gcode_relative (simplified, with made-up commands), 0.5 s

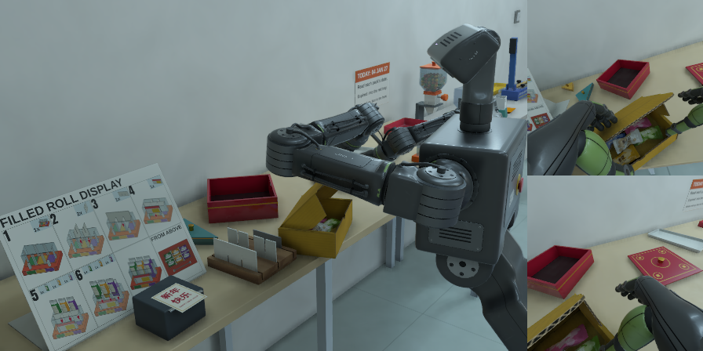R 438 -290 125, 47 41 -78, 62 -79 -5, 96, tips 15 -12 123, 21 106 124, 4 106 125, -12 106 122, -27 101 104. L 395 -135 205, 1 -29 -96, -100 -7 1, 70, tips 15 -4 124, 21 -89 125, 4 -90 125, -12 -90 121, -27 -92 108. Base. Camera -207 1211 740, 50 -80 -34, -86 -52 -5

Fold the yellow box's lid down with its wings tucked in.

T1 G91 G1 X43.6 Y-5.1 Z15.7 A-13.3 B14.4 C32.2 S96.0
T2 G91 G1 X-15.8 Y-1.9 Z-29.8 A4.7 B0.3 C0.0 S69.9
